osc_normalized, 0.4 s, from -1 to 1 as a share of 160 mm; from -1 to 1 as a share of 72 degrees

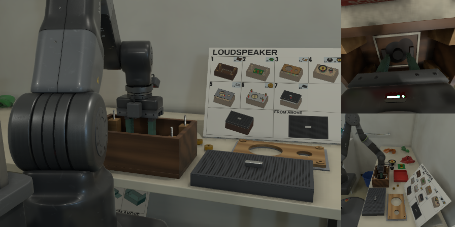R 467 54 53, 0 0 -100, 0 -100 0, 47. Base. Camera -392 -328 381, 91 32 -26, 32 -95 -1

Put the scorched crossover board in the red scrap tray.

[-0.001, -0.001, -0.090, 0.000, 0.000, 0.000, 0.15, 0.000, 0.000, 0.000]
